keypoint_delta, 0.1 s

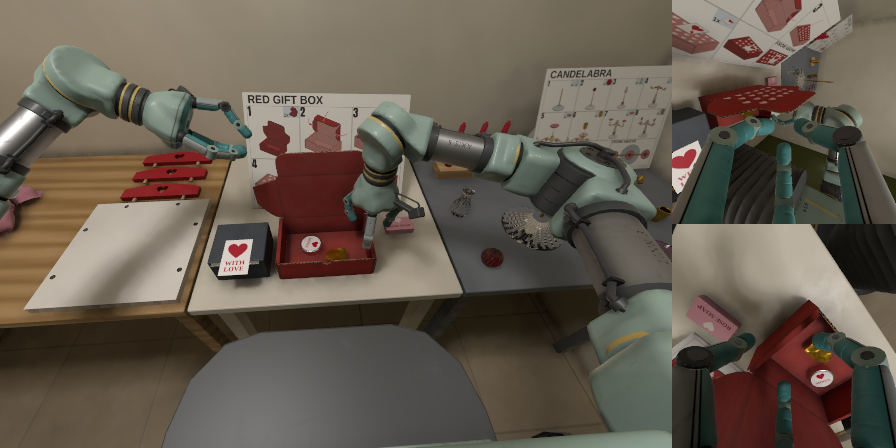R 75 465 394, -3 100 3, -94 -1 -33, 73, tips 0 -45 147, 39 22 146, -39 22 147. L -179 285 445, 86 50 9, 38 -76 53, 27, tips 0 22 147, 18 -11 146, -18 -11 146. Base. Camera 560, 0 76 66, 100 0 0

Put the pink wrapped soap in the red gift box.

R565497496510500489496501502t500500500i501500500m500500500 L500500500501497503498504498i500500500m500500500 B500500500
